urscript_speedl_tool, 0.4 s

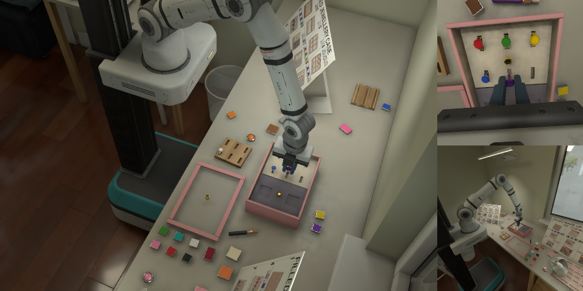R 215 1194 802, -1 100 1, 92 1 -38, 14. Base. Camera 1279, 0 80 60, 100 0 0

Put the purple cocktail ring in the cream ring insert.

speedl(in_tool([-0.001, 0.000, 0.005, 0.00, 0.00, 0.00]), a=5)
rq_move(241)
set_base([0.000, 0.000, 0.000])
